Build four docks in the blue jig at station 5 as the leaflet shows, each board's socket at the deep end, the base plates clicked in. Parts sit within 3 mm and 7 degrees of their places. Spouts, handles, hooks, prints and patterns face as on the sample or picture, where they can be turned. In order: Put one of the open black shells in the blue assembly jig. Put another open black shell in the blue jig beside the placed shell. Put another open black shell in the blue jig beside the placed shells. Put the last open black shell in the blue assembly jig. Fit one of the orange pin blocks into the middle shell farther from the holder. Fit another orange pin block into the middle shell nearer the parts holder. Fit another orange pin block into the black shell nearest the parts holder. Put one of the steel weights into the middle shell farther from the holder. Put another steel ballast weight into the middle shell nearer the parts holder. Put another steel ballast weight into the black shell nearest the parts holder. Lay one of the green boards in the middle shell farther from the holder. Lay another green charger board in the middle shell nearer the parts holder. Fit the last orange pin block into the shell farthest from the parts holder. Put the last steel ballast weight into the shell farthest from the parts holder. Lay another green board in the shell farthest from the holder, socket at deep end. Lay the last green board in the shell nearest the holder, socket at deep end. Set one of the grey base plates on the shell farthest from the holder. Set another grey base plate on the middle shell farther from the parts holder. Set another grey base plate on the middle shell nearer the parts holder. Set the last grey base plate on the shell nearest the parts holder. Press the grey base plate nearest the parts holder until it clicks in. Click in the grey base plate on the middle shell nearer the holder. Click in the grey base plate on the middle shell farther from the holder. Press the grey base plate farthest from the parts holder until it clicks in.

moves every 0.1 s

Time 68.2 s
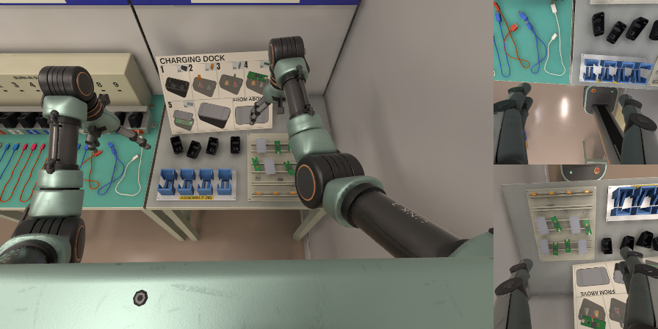C561 R521653375500600500400500500126t500425646i512574647m488574647e535601296 L407649348500600500600500501126t500575645i512426647m488426647e408616272

R501499498 L501499499
hold
hold
R501499499
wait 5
Rt500501500i500499500m500499500
Rt500509500i500491500m500491500
R501498498t500512500i500488500m500488500
Rt500511500i500489500m500489500
Rt500508499i500490499m500490499
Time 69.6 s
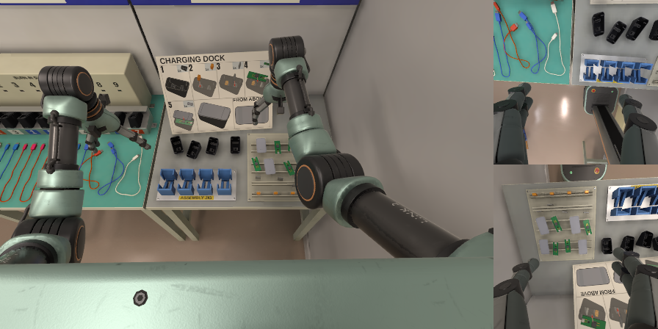C561 R521652375500600500400500500108t500436646i512562647m488562647e535601296 L407649347500600500600500501126t500575645i512426647m488426647e408616271

R501499499t500506500i500489500m500489500
Rt500506500i500489500m500489500
Rt500506500i500488500m500488500
Rt500507500i500489496m500489496
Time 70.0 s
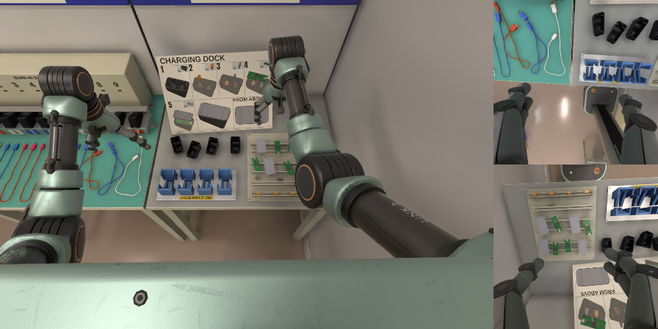C561 R521653375500600500400500500088t500444646i512549647m488549647e535601296 L407649348500600500600500501126t500575645i512426647m488426647e408616272

Rt500508499i500489491m500489491
Rt500508500i500487485m500487485
Rt500509497i500494492m500494492 B501504506
Rt500509493i500496493m500496493 B502511518
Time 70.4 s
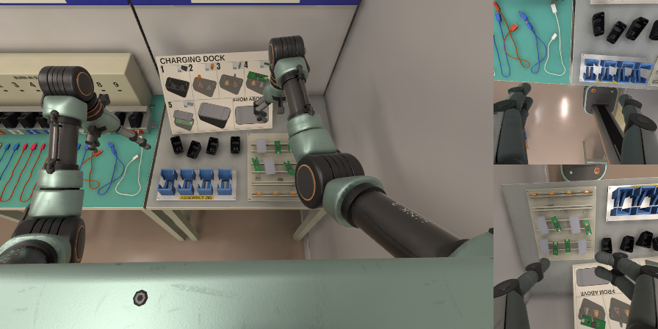C561 R521652375500600500400500500062t500454645i512533634m488533634e534601296 L406649348500600500600500501126t500575645i512426647m488426647e408616272

Rt500509489i500498496m500498496 B504520533
Rt500508490 B505528547
Rt500504494 B506535558
Rt500503496 B507541568
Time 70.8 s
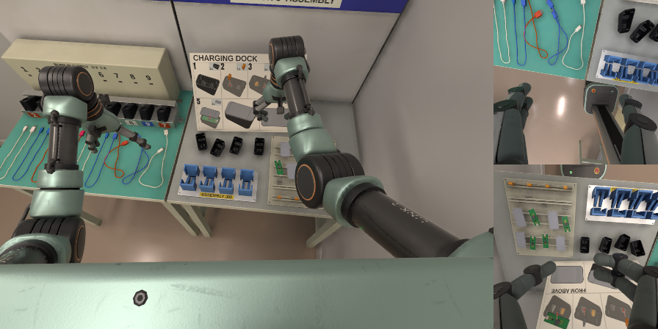C561 R521653375500600500400500500049t500465633i512531630m488531630e533601296 L406649347500600500600500501126t500575645i512426647m488426647e406615271

Rt500503496 B507545574
Rt500501502i500498500m500498500 L500498497 B507547578
Rt500499502i500501500m500501500 B507547578
Rt500501498i500501500m500501500 B507546578
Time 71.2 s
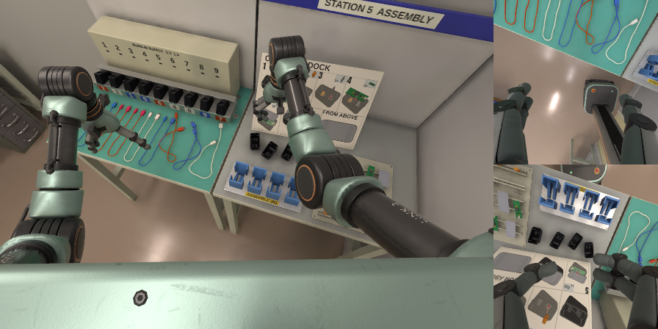C562 R521653374500600500400500500047t500466633i512531630m488531630e535601295 L407649347500600500600500501126t500575645i512426647m488426647e408616271

B506542571
Rt500501497 B505537563
B505531553
B505524542
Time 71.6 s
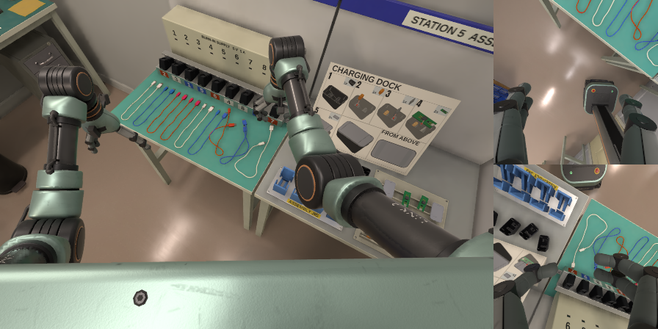C562 R522652374501600500400501500047t500467629i512532630m488532630e536601295 L407649347501600500600499501126t500575645i512426647m488426647e410616271

B503515526
B501507512
hold
hold
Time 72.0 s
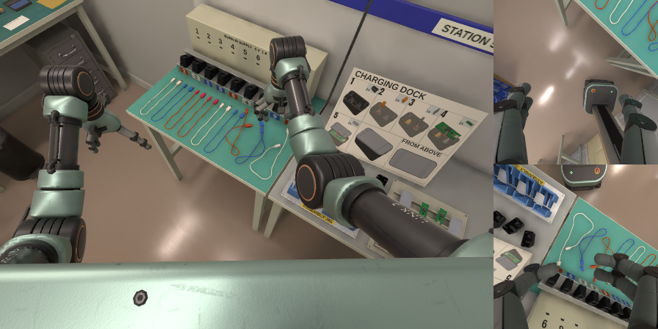C561 R522653374501600500400501500047t500467629i512532630m488532630e537601296 L408649347501600500600499501126t500575645i512426647m488426647e410616271

hold
hold
hold
hold
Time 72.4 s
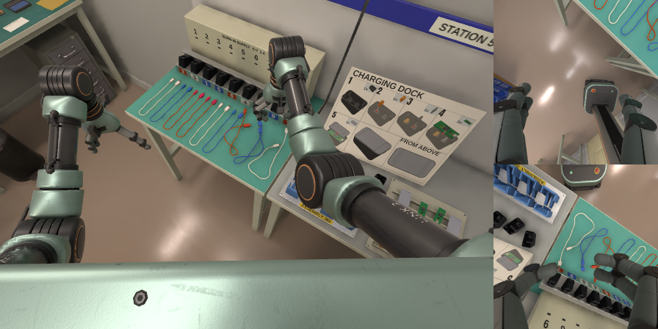C561 R521653375500600500400500500047t500467629i512532630m488532630e535601296 L407649347500600500600500501126t500575645i512426647m488426647e408616272

hold
hold
hold
R502501498 L502500499
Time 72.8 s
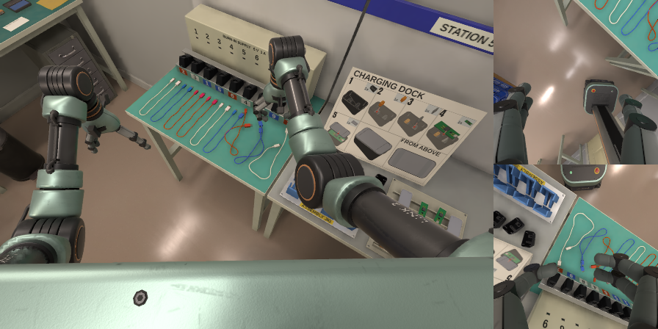C561 R521652375500600500400500500047t500467629i512532630m488532630e535601296 L407649347500600500600500501126t500575645i512426647m488426647e408616272

R501507499e501506502 L501507499e501508502
R500516499e501515502 L500516499e501517502
R501522499e501521502 L500522498e501523502
R501522499e501521502 L501522499e501522502
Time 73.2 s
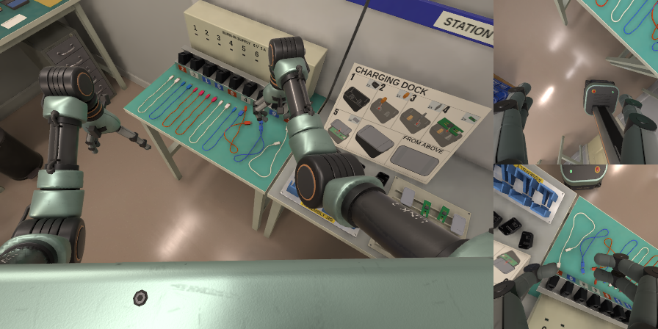C561 R521653375500600500400500500047t500467629i512532630m488532630e535601296 L407649348500600500600500501126t500575645i512426647m488426647e408616272

R501516499e500518502 L501516499e501519502
R501508498 L501508499
R501501498
hold
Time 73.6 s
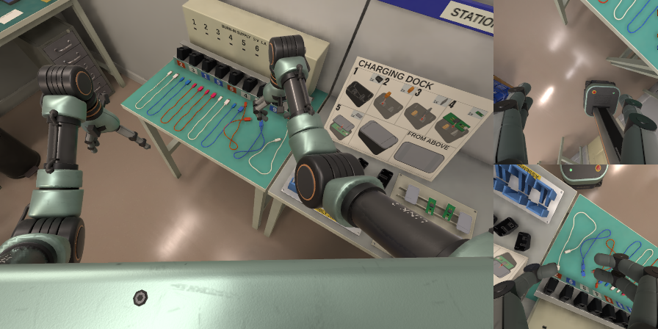C561 R521652375500600500400500500047t500467629i512532630m488532630e535601296 L407649347500600500600500501126t500575645i512426647m488426647e408615271

hold
hold
hold
R504502499500501500500
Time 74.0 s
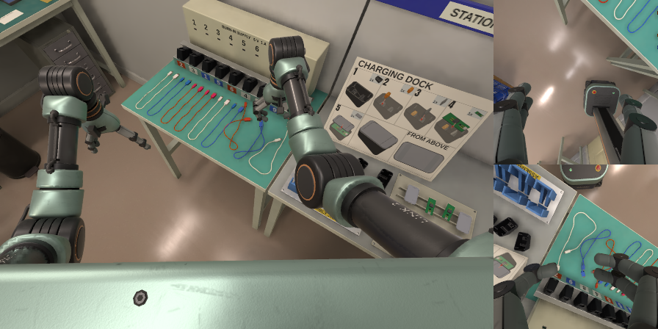C561 R521653375500600500400500500047t500467629i512532630m488532630e535601296 L407649348500600500600500501126t500575645i512426647m488426647e408615272

R511509499501506499500
R523521499503512498500
R537534499505519496500
R550543498507525495500
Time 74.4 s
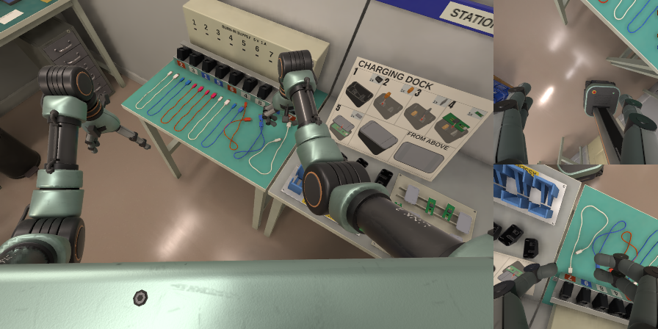C561 R530661375503600503401503515047t500467629i512532630m488532630e539605294 L407649348500600500600500501126t500575645i512426647m488426647e408615272

R561550494509529494500
R568552490511531493500
R572551486513531493500
R572546483513530493500 L501499498
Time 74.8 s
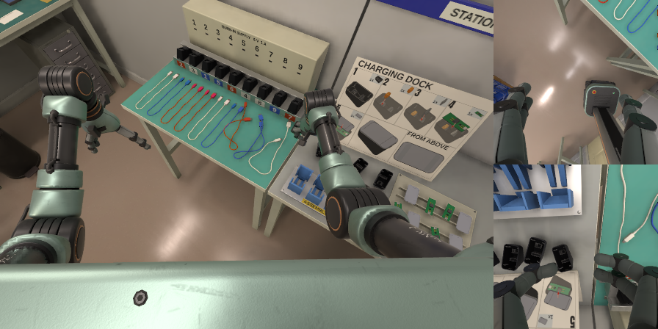C561 R560684371518597514420506560047t500467629i512532630m488532630e551614285 L406649348500600500600500501126t500575645i512426647m488426647e408615272

R566537481513525494500
R558530481512521495500
R547523483510517496500
R531514488507511497500
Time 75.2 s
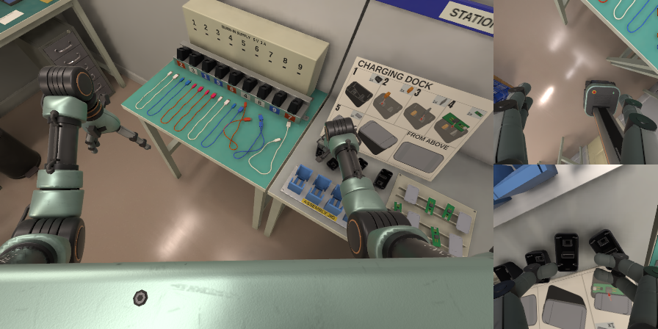C561 R582696365530593522440500580047t500467629i512532630m488532630e561620275 L406649348500600500600500501126t500575645i512426647m488426647e408616272

R517507493504506498500
R506502497
hold
R500499498
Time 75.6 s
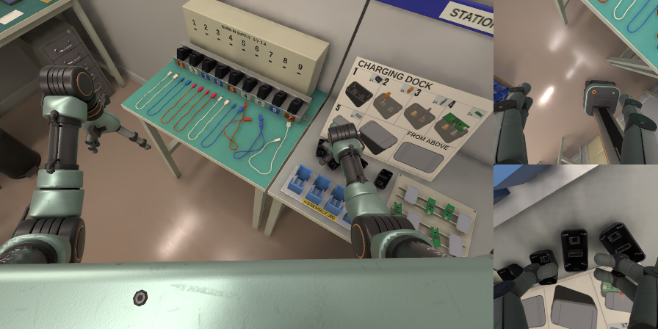C561 R585697363531592523443499582047t500467629i512532630m488532630e563621273 L407649348500600500600500501126t500575645i512426647m488426647e408616272

hold
R500500499
R499504499
R499509499501500500500
R499512499
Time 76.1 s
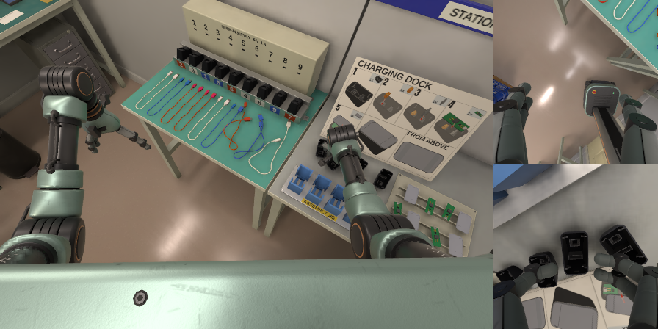C561 R585699363531592523443499582047t500467629i512532630m488532630e563621274 L407649348500600500600500501126t500575645i512426647m488426647e408616272

R500511499
R500509499
R500506499
R500502499
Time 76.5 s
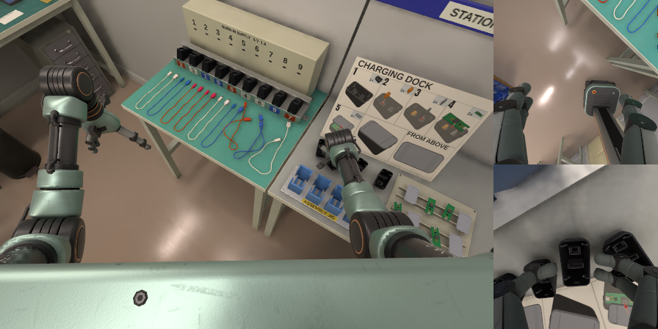C561 R584704363532592524443498582047t500467629i512532630m488532630e562620275 L407649348500600500600500501126t500575645i512426647m488426647e408616272

hold
hold
Rt500505500i500494500m500494500
Rt500511500i500488500m500488500
Rt500511500i500488500m500488500
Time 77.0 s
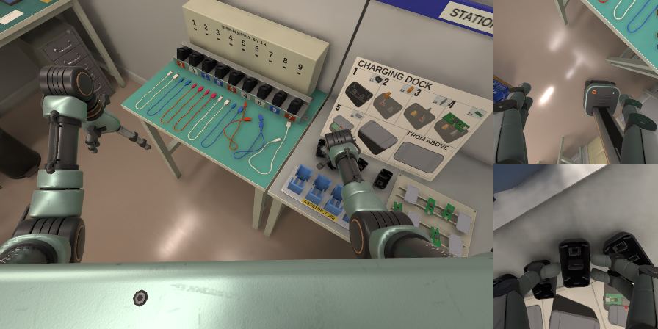C561 R584704363532592524443498582035t500473630i512525631m488525631e562620275 L407649348500600500600500501126t500575645i512426647m488426647e408616272

Rt500502500i500501500m500501500
Rt500502498i500501499m500501499
hold
R500497499t500502499i500498499m500498499
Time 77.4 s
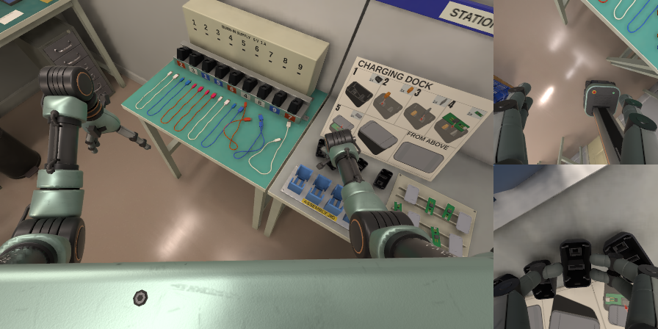C561 R584704363532592524443498582035t500474629i512526630m488526630e562620275 L407649348500600500600500501126t500575645i512426647m488426647e408616272

R500488499
R497477497499499501500
R489465493498497502500
R480461487495495504500
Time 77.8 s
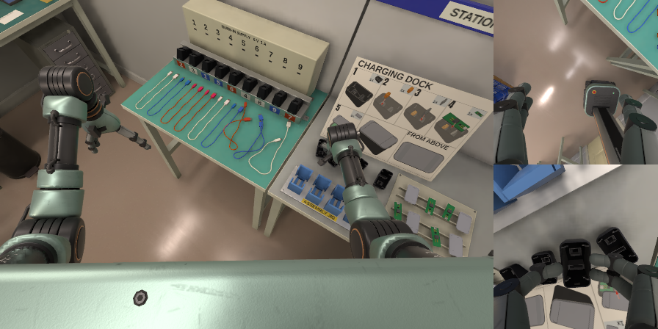C561 R581694362529593523441499581034t500474629i512526630m488526630e562622271 L407649348500600500600500501126t500575645i512426647m488426647e408616272

R470466483491492507500
R465475480489489509500
R464484480488487510500
R464489480488487511500
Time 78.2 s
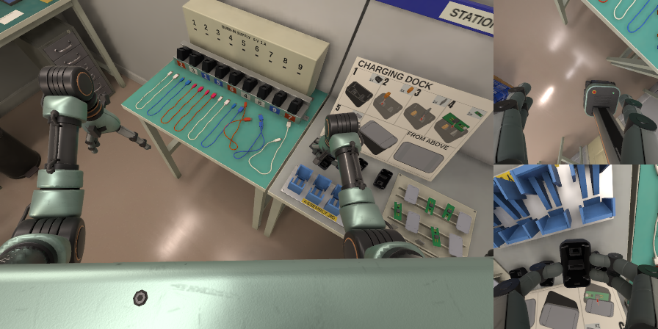C561 R567684354514598512429502570034t500474629i512526630m488526630e559624267 L407649348500600500600500501126t500575645i512426647m488426647e408616272

R464492480489487511500
R463494479490487511500
R463496479492489510500
R468500482494492508500
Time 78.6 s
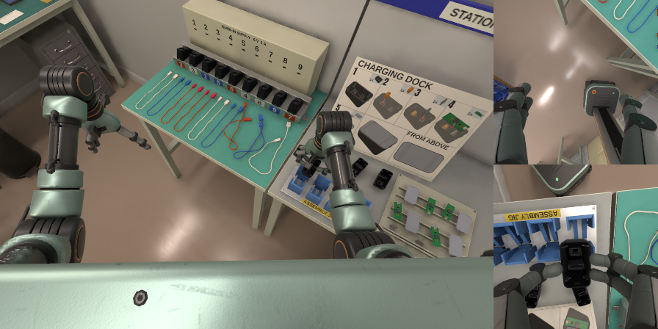C561 R551682346499600500418499557034t500474629i512526630m488526630e554624266 L407649348500600500600500501126t500575645i512426647m488426647e408616272

R479505488
R491507494
R498505497
hold
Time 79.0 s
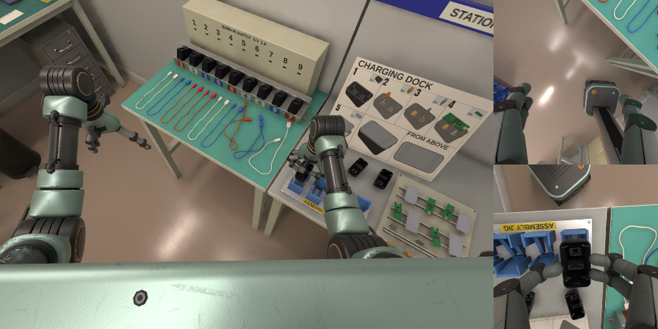C561 R547685344497600498417498556034t500474629i512526630m488526630e551625265 L407649348500600500600500501126t500575645i512426647m488426647e408616272

hold
hold
R500502499
R500509499
R501517500
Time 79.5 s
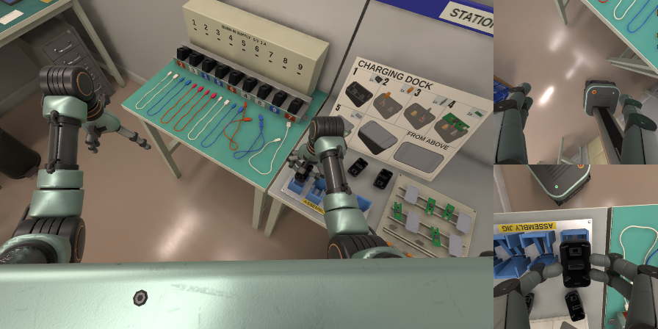C561 R547687344496600498417498556034t500474629i512526630m488526630e551625265 L407649348500600500600500501126t500575645i512426647m488426647e408616272

R501523500501499501500
R501523499
R501518499
R500511499
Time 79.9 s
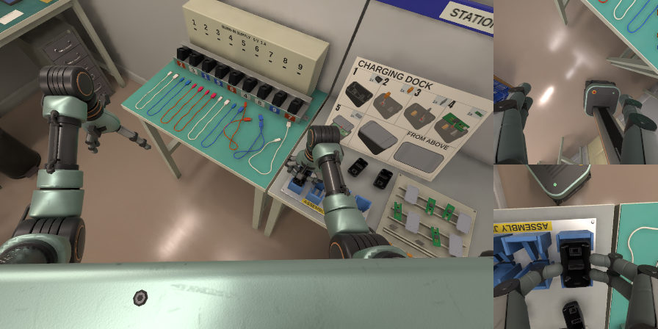C561 R547696344496600499416497555034t500474629i512526630m488526630e552625265 L407649348500600500600500501126t500575645i512426647m488426647e408616272

hold
R500501499
R501499499
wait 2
Ri500499500m500499500
Rt500501500
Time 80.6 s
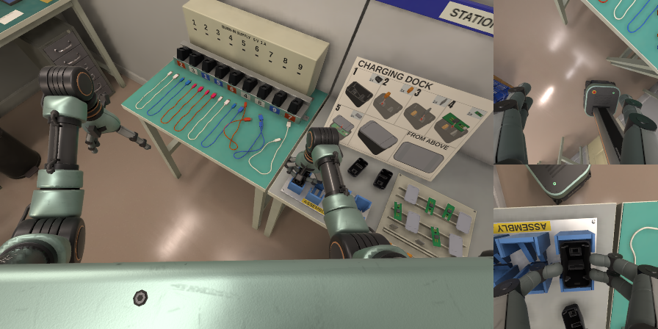C561 R547697344496600499416497555034t500474629i512526630m488526630e552624265 L407649348500600500600500501126t500575645i512426647m488426647e408616272

Rt500499500i500501500m500501500
Rt500498500i500502500m500502500
Rt500496500i500504500m500504500
Rt500494500i500505500m500505500
hold
